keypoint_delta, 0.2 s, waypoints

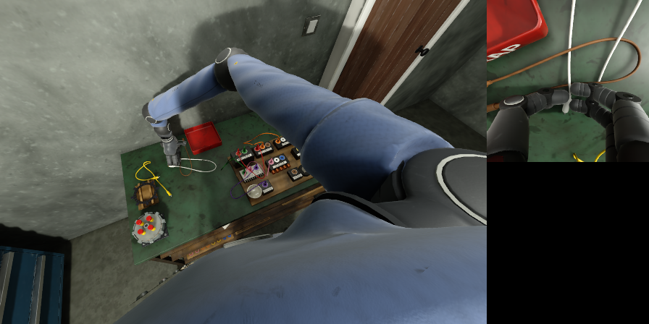R -384 922 586, -1 100 -6, 0 -6 -100, 0, tips 0 -10 158, 15 13 157, -15 13 159. Base. Head -24 58. Camera 1746, 0 85 53, 100 0 0

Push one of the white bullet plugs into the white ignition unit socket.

R500504496501499513501501513t500510494i500496499m500490497 B500500500
